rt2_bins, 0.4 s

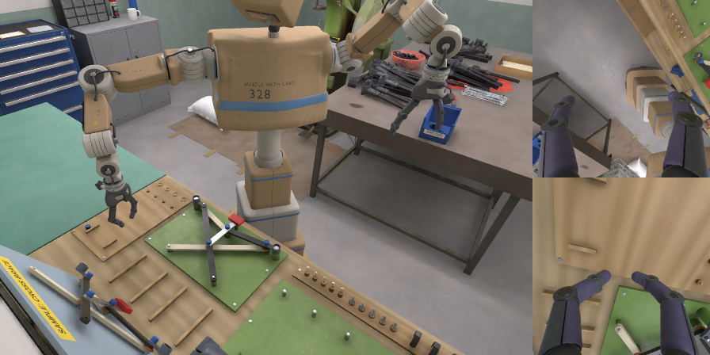R 245 -564 70, 0 0 -100, -76 65 1, 28, tips 0 -23 146, 0 22 147. L 446 308 445, 0 0 -100, 0 -100 0, 126, tips 0 75 146, 0 -74 147. Base. Camera 1147 -311 900, -76 20 -61, 24 97 3

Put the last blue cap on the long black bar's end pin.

0 99 56 124 128 129 104 197 128 128 128 128 128 128 128 128 128 128 128 128 0 128 128 128 128 128 128 128 128 128
